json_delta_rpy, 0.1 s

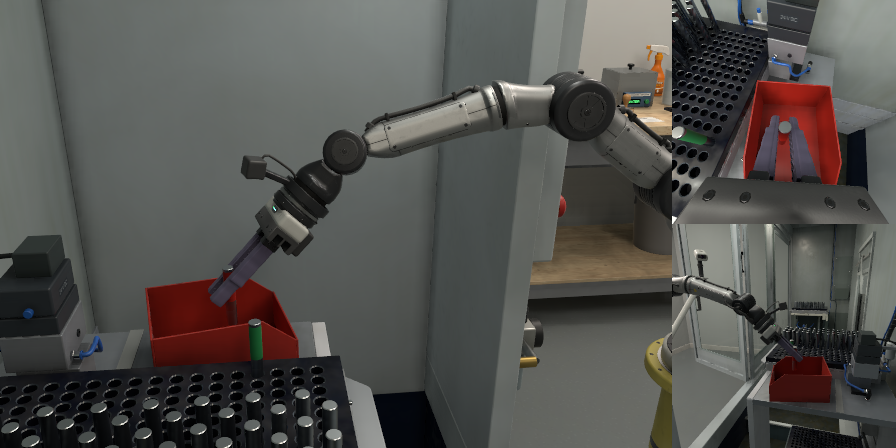R 717 6 1050, 69 14 -71, 19 -98 -1, 13. Camera 645 735 1431, -10 -92 -37, -99 11 0

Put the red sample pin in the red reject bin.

{"arm": {"position": {"x": 0.0, "y": 0.0, "z": -13.9}, "grip": 0.00}}
